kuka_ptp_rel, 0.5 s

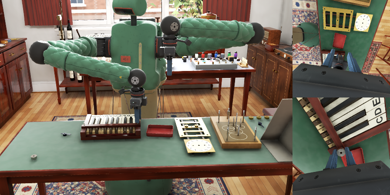R joints 99 19 -103 106 95 -78 1, 676 100 885, 0 0 -100, -99 10 0, 24. L joints 114 55 -95 117 -72 97 152, 657 250 1122, 0 0 -100, 100 0 0, 39. Torso joints 573. Base. Camera 2027 286 1490, -93 -10 -34, -10 99 -1

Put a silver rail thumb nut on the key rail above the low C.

R: PTP_REL {A1 -0.05, A2 -0.19, A3 -0.89, A4 -0.13, A5 -0.25, A6 0.87, A7 -0.01}
R: GRIP(0.2)
